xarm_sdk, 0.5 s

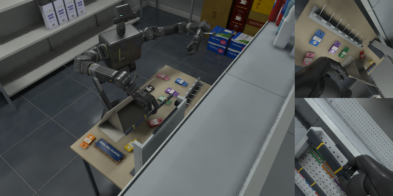R 702 -252 351, 32 4 -95, 83 48 30, 2, tips 20 51 119, 23 71 125, 3 65 124, -9 33 67, -19 34 61. L 408 313 341, 9 -100 3, -14 2 99, 26, tips 15 -26 124, 23 -67 125, 6 -67 125, -10 -40 66, -22 -39 60. Base. Camera 1338 -761 1279, -56 42 -71, 61 80 0
right.set_servo_cartesian([702.4, -252.1, 351.0, 162.4, 6.8, 117.8])
right.set_gripper_position(18)
right.move_thumb(20.4, 50.9, 119.2)
right.move_index(22.7, 70.8, 125.4)
right.move_middle(3.3, 65.2, 123.8)
right.move_ring(-8.7, 32.6, 67.2)
right.move_little(-19.3, 34.2, 60.6)
left.set_servo_cartesian([408.1, 313.2, 341.4, 88.3, -8.1, 5.5])
left.set_gripper_position(230)
left.move_thumb(14.7, -26.1, 124.0)
left.move_index(23.2, -66.8, 125.2)
left.move_middle(6.0, -67.3, 125.2)
left.move_ring(-10.2, -40.3, 66.2)
left.move_little(-21.6, -39.1, 59.7)
base.move(0.0, 0.0, 0.0)

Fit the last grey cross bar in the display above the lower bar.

right.set_servo_cartesian([739.5, -238.3, 350.4, 163.3, 7.0, 118.9])
right.set_gripper_position(0)
right.move_thumb(20.6, 69.9, 107.4)
right.move_index(21.9, 56.6, 121.6)
right.move_middle(3.9, 55.2, 119.5)
right.move_ring(-8.9, 32.3, 67.9)
right.move_little(-18.6, 34.3, 60.4)
left.set_servo_cartesian([408.8, 313.7, 341.0, 88.3, -8.1, 5.5])
left.set_gripper_position(229)
left.move_thumb(14.9, -25.6, 124.5)
left.move_index(23.2, -66.6, 125.0)
left.move_middle(5.8, -67.0, 125.2)
left.move_ring(-10.2, -40.3, 66.4)
left.move_little(-21.0, -39.0, 59.7)
base.move(0.1, 0.0, 0.0)
